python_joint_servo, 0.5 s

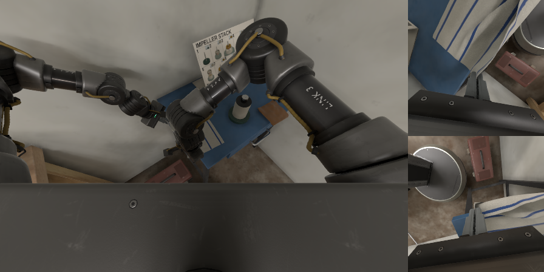R joints 93 -16 -117 111 -63 -12 -91, 331 56 859, 7 6 -100, 81 58 9, 2. L joints 94 38 -128 111 -31 -14 -150, 511 192 860, 24 -34 -91, -78 50 -39, 2. Torso joints 764. Base. Head 0 62. Camera 115 0 1441, 47 0 -88, 0 -100 0
right.servo_j([1.616, -0.274, -2.041, 1.940, -1.095, -0.216, -1.595])
right.gripper.move(0.002)
left.servo_j([1.649, 0.656, -2.240, 1.946, -0.537, -0.251, -2.610])
left.gripper.move(0.002)
torso.move(0.764)
base.move(0.000, 0.000, 0.000)
head.move(-0.001, 1.081)

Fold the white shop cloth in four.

right.servo_j([1.506, -0.314, -1.994, 1.875, -1.134, -0.270, -1.610])
right.gripper.move(0.003)
left.servo_j([1.582, 0.783, -2.210, 1.995, -0.538, -0.292, -2.722])
left.gripper.move(0.000)
torso.move(0.763)
